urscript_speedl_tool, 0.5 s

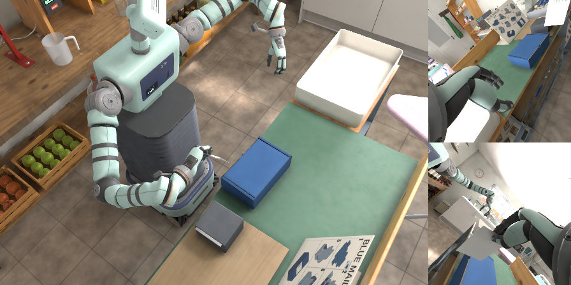R -83 952 628, 43 71 56, 43 -71 56, 0, tips 12 34 103, 18 40 105, 3 44 104. L 166 963 1015, -23 97 -12, -47 0 88, 40, tips 13 -13 105, 18 -65 105, 3 -65 105. Base. Camera 1175, -5 82 57, 100 6 0

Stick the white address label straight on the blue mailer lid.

speedl(in_tool([-0.027, 0.024, 0.033, -0.08, -0.38, 0.28]), a=5) # right
rq_move(255) # right
set_thumb([0.000, 0.000, 0.000]) # right
set_index([0.000, 0.000, 0.000]) # right
set_middle([0.000, 0.000, 0.000]) # right
speedl(in_tool([0.039, -0.139, 0.032, 0.02, 0.24, -0.09]), a=5) # left
rq_move(130) # left
set_thumb([0.000, 0.000, 0.000]) # left
set_index([0.000, 0.000, 0.000]) # left
set_middle([0.000, 0.000, 0.000]) # left
set_base([0.000, 0.000, 0.000])
